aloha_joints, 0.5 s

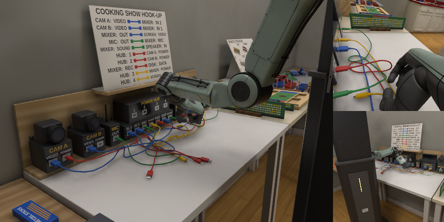R joints 67 15 77 -44 -91 126, 132 -548 45, -5 -42 -91, -99 10 0, 5, tips 22 39 129, 24 74 131, 8 53 89, -14 48 79. Torso joints 760. Base. Camera 624 500 426, -33 -90 -27, -94 35 -1
[1.176, 0.265, 1.340, -0.763, -1.591, 2.195, 0.04, 0.022, 0.039, 0.129, 0.024, 0.074, 0.131, 0.008, 0.053, 0.089, -0.014, 0.048, 0.079, 0.760, 0.000, 0.000, 0.000]

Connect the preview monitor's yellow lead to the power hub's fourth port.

[1.169, 0.297, 1.281, -0.764, -1.607, 2.255, 0.04, 0.022, 0.039, 0.129, 0.024, 0.074, 0.131, 0.008, 0.052, 0.089, -0.014, 0.048, 0.079, 0.760, 0.000, 0.000, 0.000]
